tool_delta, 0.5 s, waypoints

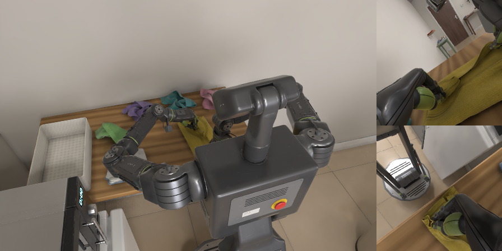R 128 935 734, 46 84 28, -71 54 -45, 0, tips 15 39 126, 24 50 126, 3 50 125, -13 47 122, -28 49 109. L -6 929 918, 35 93 13, -87 37 -33, 0, tips 14 -46 123, 22 -49 125, 7 -49 127, -13 -47 121, -28 -49 110. Base. Camera 1863, -2 71 71, 100 3 0

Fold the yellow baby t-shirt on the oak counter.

R499508495503499498501t503525490i496487495m501494497r500500500l500500500 L500500500t506467480i497522489m498512493r500500500l500499500
